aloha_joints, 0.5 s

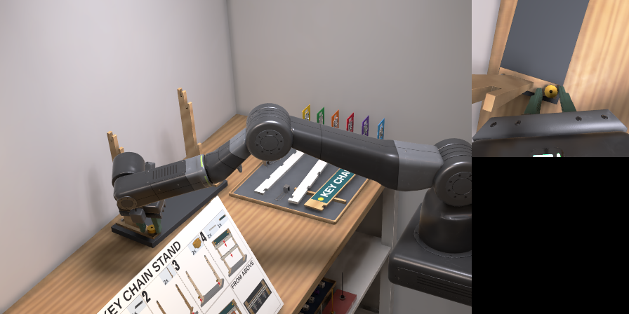R joints -29 79 25 -17 80 105, 770 252 47, 9 -28 -96, -95 -30 0, 33. Torso joints 489. Base. Camera -241 1352 1107, 47 -72 -51, -86 -51 -8
[-0.509, 1.378, 0.441, -0.294, 1.391, 1.838, 0.30, 0.489, 0.000, 0.000, 0.000]

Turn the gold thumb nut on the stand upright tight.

[-0.486, 1.216, 0.793, -0.264, 0.946, 0.952, 0.30, 0.489, 0.000, 0.000, 0.000]
